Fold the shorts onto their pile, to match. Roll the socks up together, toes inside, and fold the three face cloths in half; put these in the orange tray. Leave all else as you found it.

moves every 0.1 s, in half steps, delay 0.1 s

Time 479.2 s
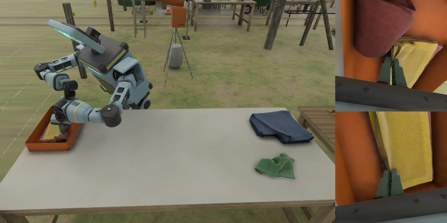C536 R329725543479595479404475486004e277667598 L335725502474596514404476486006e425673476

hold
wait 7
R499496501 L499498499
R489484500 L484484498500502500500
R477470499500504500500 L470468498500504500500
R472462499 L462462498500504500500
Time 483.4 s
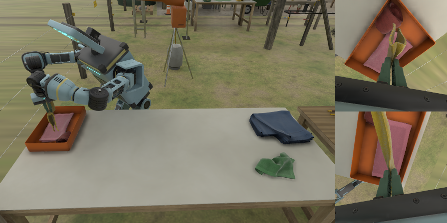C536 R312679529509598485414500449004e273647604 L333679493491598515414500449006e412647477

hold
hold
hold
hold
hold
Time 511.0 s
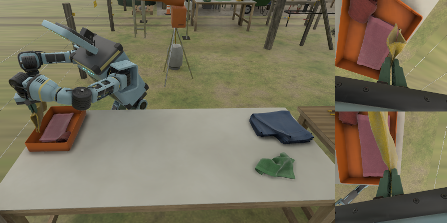C536 R297681534501598482404496471004e262648609 L309681495492598517404497471006e389648480

R462506521499520504500 L433508515496520504500
R462506521499518504500 L435508514497520506500
R462506521499518504500 L438506514499518504500
R463508522499520504500e491496531 L435508514499518504500
R465510521499518504500 L438510514497518506500
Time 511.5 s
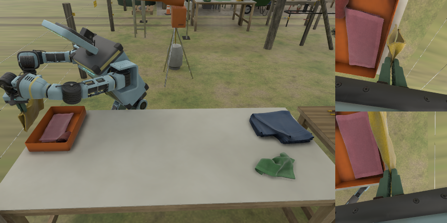C536 R285684541494598482401492491004e259649620 L289683499492598517401493490006e369647495

R474524514499512507500 L460526508497512508500
R487542504501504510500 L484544501499504510500e510522487
R496550496501500513500 L496552496500502511500
R500548497500500511500 L500546497500500514500
R513532501499502513500 L513530501500500514500
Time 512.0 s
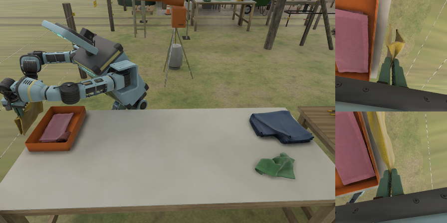C536 R281693542485597482401484495004e258652622 L283693500485597516401485496006e367651496

R530516504499502513500 L530514502499500513500
R541506502499500513500 L541506502499502513500
R542506500500500511500 L542506500501502513500
R541508502501500513500e511490466 L541508502501500513500
R540508503501500513500e511490466 L540508503500500511500
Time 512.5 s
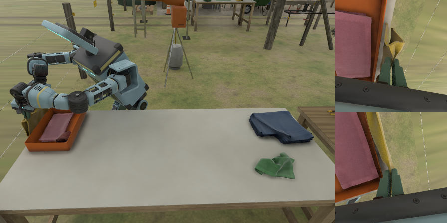C536 R290697543475595481404473496004e259654617 L292697501473595516404473496006e381657484

R540510503500500508500e511498469 L540510503500500508500
R541514502500500506500e511504469 L540514503
R541516502e511504472 L541514502500502503500
R541516502500500503500e513504470 L542516503500502503500
R541514502500500503500e516488470 L541514502500500506500
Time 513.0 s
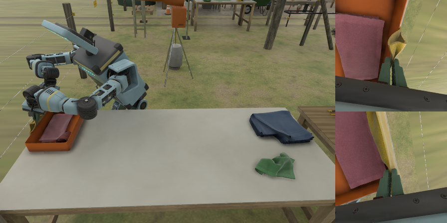C536 R301700543469593481406467496004e263653608 L304700501468593516405468496006e395662477

R540514503500500503500e514480472 L538516502
R524506502e510484482 L524508502
Re503496494
R499498499
hold
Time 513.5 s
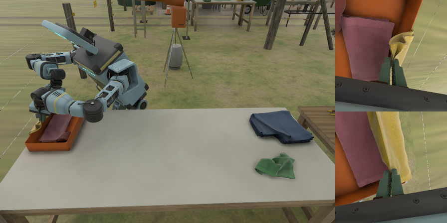C536 R308703544468593481406466496004e265650603 L310703502466593516406467496006e403664474

hold
L500500500500500503500
hold
R500500500
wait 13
R514510500 L514510500
